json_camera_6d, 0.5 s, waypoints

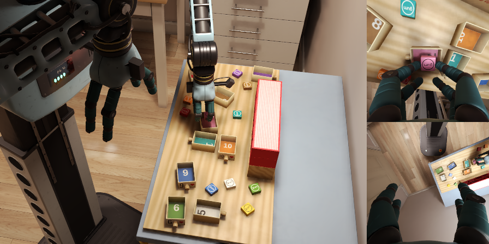R -108 -28 780, 0 67 74, 53 -63 56, 112, tips 19 -66 131, 19 66 131, -19 66 131, -19 -66 131. L 60 -26 1360, 1 73 68, 10 68 -73, 25, tips 19 21 131, 19 -20 131, -19 -17 130, -19 18 130. Base. Camera 1873, -1 -67 -74
{"right": {"position": [-0.108, -0.028, 0.780], "rotation": [-0.846, -0.395, 0.357, 0.533, -0.631, 0.564], "gripper": 0.112, "thumb": [0.019, -0.066, 0.131], "index": [0.019, 0.066, 0.131], "middle": [-0.019, 0.066, 0.131], "ring": [-0.019, -0.066, 0.131]}, "left": {"position": [0.060, -0.026, 1.360], "rotation": [0.995, -0.076, 0.063, 0.097, 0.679, -0.728], "gripper": 0.025, "thumb": [0.019, 0.021, 0.131], "index": [0.019, -0.020, 0.131], "middle": [-0.019, -0.017, 0.130], "ring": [-0.019, 0.018, 0.130]}, "base": [0.000, 0.000, 0.000]}

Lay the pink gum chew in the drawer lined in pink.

{"right": {"position": [-0.108, -0.028, 0.780], "rotation": [-0.846, -0.394, 0.358, 0.533, -0.632, 0.563], "gripper": 0.112, "thumb": [0.019, -0.066, 0.131], "index": [0.019, 0.066, 0.131], "middle": [-0.019, 0.066, 0.131], "ring": [-0.019, -0.066, 0.131]}, "left": {"position": [0.060, -0.025, 1.362], "rotation": [0.997, -0.068, 0.046, 0.079, 0.679, -0.729], "gripper": 0.011, "thumb": [0.019, 0.019, 0.130], "index": [0.019, -0.018, 0.130], "middle": [-0.019, -0.018, 0.130], "ring": [-0.019, 0.018, 0.130]}, "base": [0.000, 0.000, 0.000]}
